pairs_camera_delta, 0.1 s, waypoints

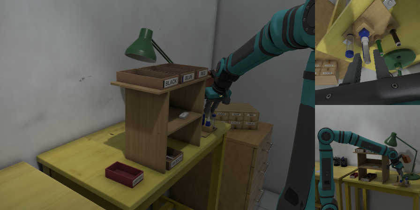R 234 23 1137, -21 73 65, -92 8 -38, 25. Camera 451, 4 -96 -29

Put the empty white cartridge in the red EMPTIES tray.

position x=+0 y=-1 z=+0 rotation rx=-0.1 ry=-0.4 rz=+0.1 grip=-15
